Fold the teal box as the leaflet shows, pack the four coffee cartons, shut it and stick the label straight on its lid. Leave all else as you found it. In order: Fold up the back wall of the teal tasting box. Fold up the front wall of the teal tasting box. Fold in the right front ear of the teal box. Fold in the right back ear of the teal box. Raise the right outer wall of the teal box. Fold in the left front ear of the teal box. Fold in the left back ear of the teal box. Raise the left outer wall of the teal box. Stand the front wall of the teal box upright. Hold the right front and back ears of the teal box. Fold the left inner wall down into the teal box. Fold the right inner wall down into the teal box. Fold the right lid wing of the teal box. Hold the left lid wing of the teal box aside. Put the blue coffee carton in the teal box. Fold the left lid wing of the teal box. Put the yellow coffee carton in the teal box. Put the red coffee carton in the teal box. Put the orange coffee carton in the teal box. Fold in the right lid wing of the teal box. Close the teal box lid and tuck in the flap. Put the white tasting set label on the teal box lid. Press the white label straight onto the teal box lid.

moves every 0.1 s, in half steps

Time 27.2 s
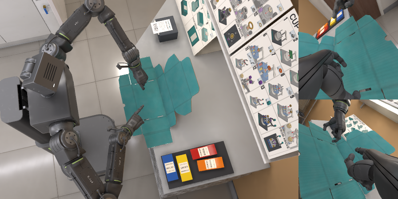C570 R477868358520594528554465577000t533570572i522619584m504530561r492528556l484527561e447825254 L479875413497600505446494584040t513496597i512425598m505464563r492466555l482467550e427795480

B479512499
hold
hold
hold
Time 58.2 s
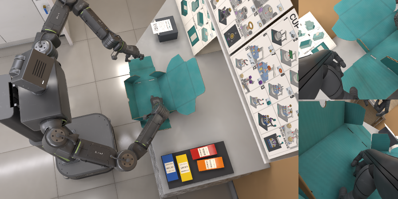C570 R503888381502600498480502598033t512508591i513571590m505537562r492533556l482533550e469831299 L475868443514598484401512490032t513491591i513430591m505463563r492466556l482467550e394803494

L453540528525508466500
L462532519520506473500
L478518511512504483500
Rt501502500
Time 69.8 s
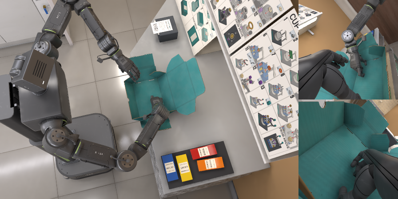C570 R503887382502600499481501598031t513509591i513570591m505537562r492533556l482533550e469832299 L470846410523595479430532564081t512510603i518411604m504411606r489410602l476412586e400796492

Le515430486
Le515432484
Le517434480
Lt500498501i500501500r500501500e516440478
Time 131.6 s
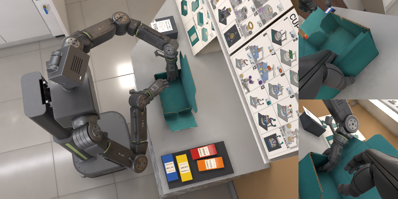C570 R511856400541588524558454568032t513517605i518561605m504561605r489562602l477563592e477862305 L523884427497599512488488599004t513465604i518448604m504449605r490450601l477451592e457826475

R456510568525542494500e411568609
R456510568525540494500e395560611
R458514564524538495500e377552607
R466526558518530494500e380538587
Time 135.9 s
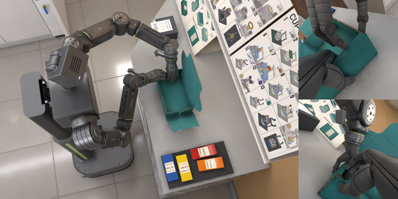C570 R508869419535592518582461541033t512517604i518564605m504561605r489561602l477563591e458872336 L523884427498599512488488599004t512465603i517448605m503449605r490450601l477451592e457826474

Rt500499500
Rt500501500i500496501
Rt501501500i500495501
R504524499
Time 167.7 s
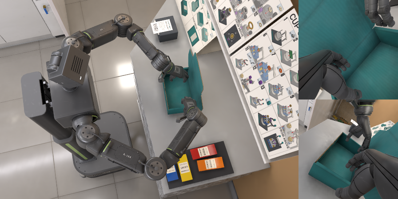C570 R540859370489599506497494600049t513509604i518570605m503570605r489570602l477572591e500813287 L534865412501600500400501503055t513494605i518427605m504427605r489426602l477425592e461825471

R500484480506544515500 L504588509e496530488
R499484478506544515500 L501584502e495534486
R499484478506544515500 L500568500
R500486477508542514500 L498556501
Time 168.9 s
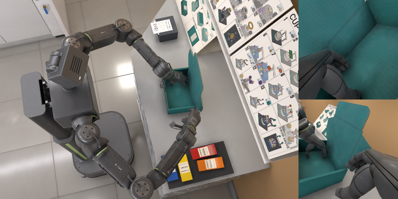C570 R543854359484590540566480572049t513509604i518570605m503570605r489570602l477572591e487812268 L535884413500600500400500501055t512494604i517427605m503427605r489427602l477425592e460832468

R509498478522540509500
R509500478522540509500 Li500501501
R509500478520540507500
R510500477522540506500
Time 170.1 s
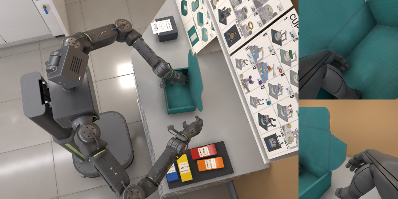C570 R547853352501576565592474529049t513509604i518570605m503570605r489570602l477572591e479812261 L535884413500600500400500501054t512494605i518427606m503428605r489427602l477425592e460832468

R505502504 Lt501491500i500503500m500502500
R540510510 Lt501484498i500507499m500504499
R574518522 Lt501482498i500508499m500505499
R579520539e565502561 Lt501484499m500503500
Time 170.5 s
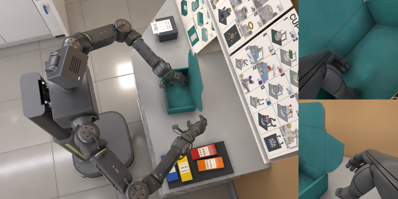C570 R555856354501575566592474529048t513509604i518570605m503570605r489570602l477572591e483813264 L535884413500600500400500501045t512489604i517431605m503432604r489427602l477425592e460832468

R557518550497500500500e553506555 Lt501491499i500503500
R511510552 Lt501496500i500501501m500498501
R471504544499500498500 Lt501498500i500499500m500497500
R438500531 Lt501500500i500498500
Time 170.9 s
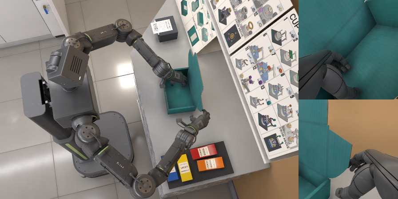C570 R556857363500576565592474530049t513509604i518570605m503570605r489570602l477572591e489815271 L535884413500600500400500501045t512489604i518432605m503431605r489427602l477425592e460832468

R424498522 Lt501501500i500497500m500497500
R423500527 Lt501502500i500497500
R431500544 Li500496501
R449498565 Lt501503501m500498501
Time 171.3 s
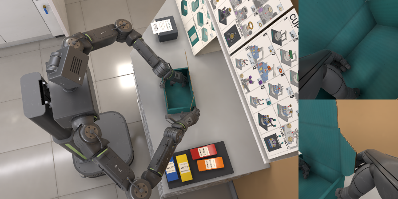C570 R544857367501576565592474529050t513509604i516573605m503570605r489570602l477572591e484821268 L535884413500600500400500501046t511490604i517433605m503429605r489427602l477425592e460832468

R468498581i501495500
R496498588
R519500586i502496500
R545502574i502499500 Lt501504500
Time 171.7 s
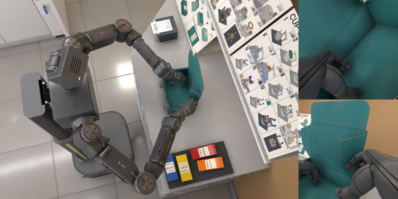C570 R544857381501576565592474529047t513509604i517567605m503569605r489570602l477572591e489827276 L535884413500600500400500501046t512489605i517432606m503428605r489427602l477425592e460832468

R557500557i502501501e544496562 Li500495500
R545500536i501502500
R526498518i500502500
Rm501503500 L496514501
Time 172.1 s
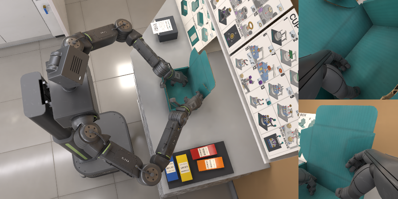C570 R551857387501576565592474530047t513509604i518569605m503568605r489569602l477572591e495827284 L536884413500600500400500501047t513488604i517429606m503427605r489427602l477425592e460832468

Rm501504500
R500500503
Rr500503500
Rm500504500
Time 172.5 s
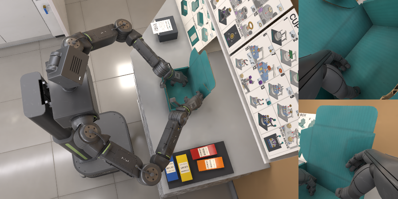C570 R551857387501576565592474529048t513509604i518570605m504569605r489569602l477572591e495827284 L535884413500600500400500501047t513488604i517429606m503427605r489427602l477425592e460832468

Rr501503500
Rm499504501
R493500498t500498500i500503500m499506501r501505500l500502500
R463500480t500497500m499507500r500506500l500501501 Lt499505500i501499500r500501501
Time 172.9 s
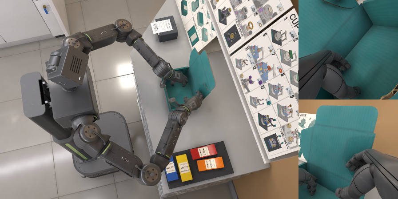C570 R550857387501576565592474529051t513508604i518571605m503572606r490572602l477574591e495827284 L536884413500600500400500501047t513488604i517429606m503427605r489427602l477425592e460832468

R427494462497498500500r500506500 L496506501t499504500i501500500m500502500r500502501l499500500
R409474458488490497500m500505500r499501500l500501500 L492468503t499503500i500501500m500503500r500503500l500502500
R412454469477482492500m500503500r499498500 L492422506t499503500i500501500l500501500
R434456492467486492500m500499500 L493380510l500501500e510442523
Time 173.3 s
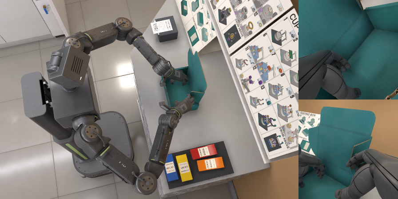C570 R537853380500581559589474537056t512506604i518572605m503577605r489574602l477573592e490825275 L535877414500600500400500501048t513491604i517430606m503430605r489429602l477429593e460831470

R454474509462496496500m500496500e527460520 L492370516499500498500l499498499e507428530
R474494522458506501500 L488396537486500495500e479442548
R486506528457514502500 L485428564471504492500l499497499
R491512532457516502500 L481454584460506487500
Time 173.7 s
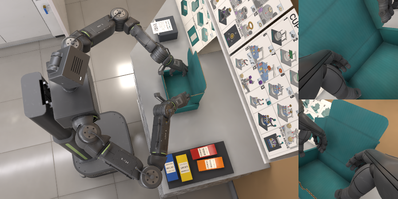C570 R533852383502593537591483538055t513506604i518573605m503573606r489574602l477573592e496819281 L533860420503599490400503502048t513491604i517430606m503430605r489430602l477430593e457821477

R491516534457518502500 L479466593456508485500
R496520535457518502500e547478592 L478470594455508484500
R502532533458518504500e544466599 L479472593455508484500
R518556531461514504500e539456598 L491478592455506484500
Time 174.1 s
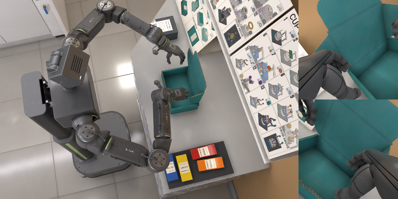C570 R533857388502599513595494531054t513506604i518573605m503573606r489574602l477573592e504816297 L530855435511593464401514505048t513491604i517430606m503430605r489430602l477430593e439820490

R530584530466512505500e531458594 L504488592455506484500
R533600520478508504500e519472573 L519494596455508484500
R527602510e508502551 L527500592458506484500
R517590500e500524527 L519500563470504487500
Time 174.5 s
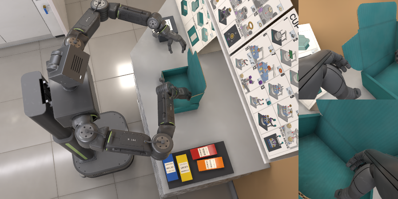C570 R538874392500600500596500527054t513506604i518573605m503573606r489574602l477573592e508811310 L534854451517579441403524504048t513491604i517430606m503430605r489430602l477430593e431822493

R508576497 L509500528
R500560497
R498550497 L498498497
R498532497
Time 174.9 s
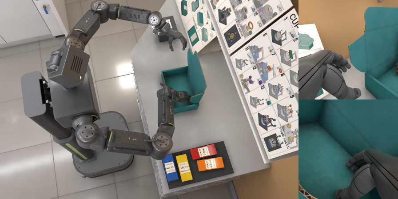C570 R539884392500600500596500527054t512505604i518573605m503573605r489574602l477573592e507817312 L535854453518576438404526504048t513491604i517430606m503430605r489430602l477430593e430825492

hold
R498514497
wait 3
Ri499501500m501500501
hold
L503500498
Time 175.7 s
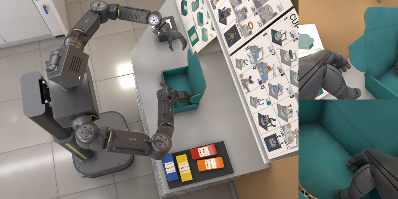C570 R539884392500600500596499527054t512506604i518572605m503573605r489574602l477573592e507817313 L534854453518576438404526504048t513491604i517430606m503430605r489430602l477430593e431825492

hold
Rt501500501
L500498497
hold
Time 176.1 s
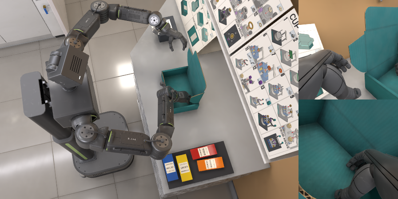C570 R539884392500600500596500527055t513505605i517573605m503573605r489574602l477574592e507817313 L535854453518576438404526504048t513491604i517430606m503430605r489430602l477430593e431825492

hold
L538510507500494500500
Rt500501500 L572520509500490500500
Rm501501501 L576522488500490500500
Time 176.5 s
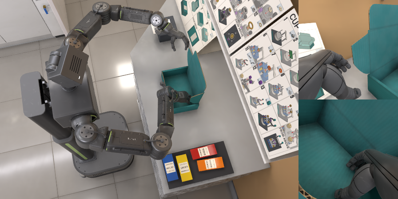C570 R539884392500600500596500527054t513506605i517573605m503573605r489574602l477574592e507817313 L540855454520576438404526501048t513491604i517430606m503430605r489430602l477430593e435826489

L552516463500492500500
Ri501500500m501501502 L507508450
L472502449
L445500456e460478527
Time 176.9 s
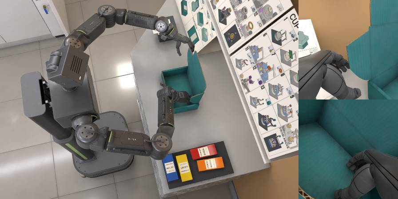C570 R539884392501600500596499527055t513505605i518573605m504572605r489574602l477574592e507817313 L544857448522576439403526498048t513491604i517430606m503430605r489430602l477430593e439827487

L435500456e453474530
L441500447e467478522
L454500432
Rm501502501 L479500421i501503500
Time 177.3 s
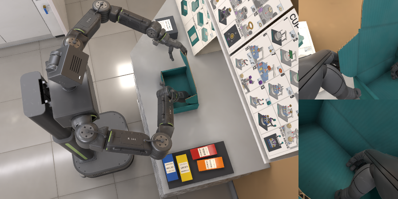C570 R539884392501600500596499527055t511504605i518573605m504571605r489574602l477574592e507817313 L534857439523576439404527497050t513491604i516427605m503430605r489430602l477430593e433823492

L501500414i502505500
Rt503504500m500505501 L527500420i502506500
Rt504505500 L549502431
Rm500506501 L567502450501500502500i501504500
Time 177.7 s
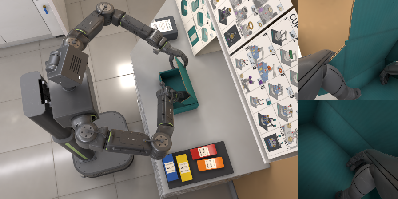C570 R538884392501600500596499527056t510504604i518573605m504571605r489574602l477574592e507817313 L537857427522576439404526498048t513491604i518431605m503430605r489430602l477430593e439825488

Rt505505500 L575504467i499500500
Rm500504501 L558504477
Rt506501501m500502502 Li499499500
Rt507500501m501501502
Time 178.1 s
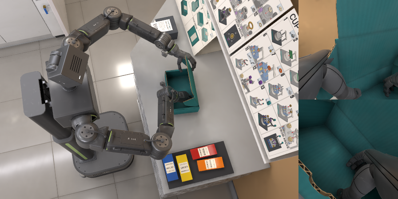C570 R539884391501600500596499527053t510509604i518573605m503576605r489574602l477574592e507817312 L546857423522575438403526497048t513491604i518431605m503430605r489430602l477430593e447826483

Rt507499501m501500502 L504506492
Rt507498501m502499501
Rt507497501m502498501
Rt507496501m502497501
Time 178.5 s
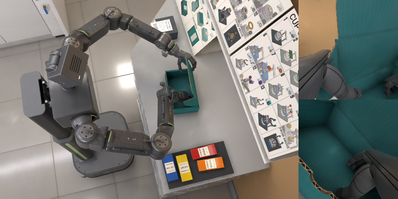C570 R539884391501600500596499527053t511509604i518573605m502576606r489574602l477574592e507817312 L546857423522575438403526497048t513491604i517431605m503430605r489430602l477430593e447826483

Rt507493500i500502500m502499501r500502500l500503499 L497506492t499503500i500497500m500497500r500498500l500498499
Rt507490500i500503500m502501501r500504500l500505498 L460506500t499509500i500491500m500492500r500492500l500494498
R494508499501498502500t508489499 L421500504506502501500t499512500i500491500m500491500r500491500l499489497
R496470501500494503500t507490499m502503500 L402476503516510498500t500510500
